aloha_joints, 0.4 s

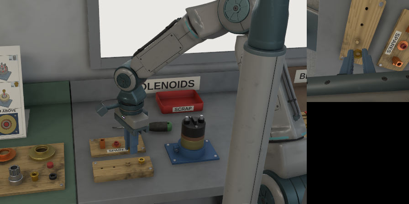R joints -16 28 32 111 -20 47 -60, 403 312 81, 0 0 -100, 87 49 0, 16. Torso joints 496. Base. Camera -546 326 730, 88 -7 -47, -6 -100 3
[-0.286, 0.482, 0.564, 1.939, -0.348, 0.818, -1.044, 0.15, 0.496, 0.000, 0.000, 0.000]

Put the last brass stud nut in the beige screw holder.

[-0.329, 0.506, 0.543, 1.936, -0.359, 0.796, -0.968, 0.00, 0.496, 0.000, 0.000, 0.000]
